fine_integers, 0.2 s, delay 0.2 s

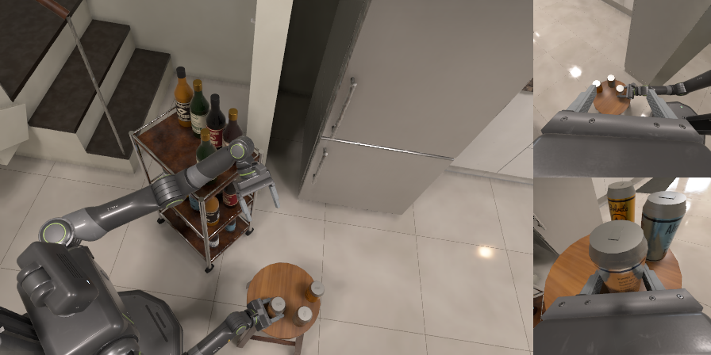R 605 -298 514, 86 -18 -47, -21 -98 0, 65. L 636 -89 1036, -11 -76 -64, -99 14 0, 92. Camera 257 -437 2060, 38 36 -85, 79 -61 10
60546,-29808,51361,25908,-2771,15569,6454,63620,-8870,103575,15636,-17971,7280,9200

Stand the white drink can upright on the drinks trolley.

60900,-29377,54568,26184,-2181,15765,5471,63656,-8894,103552,15637,-17970,7279,9200
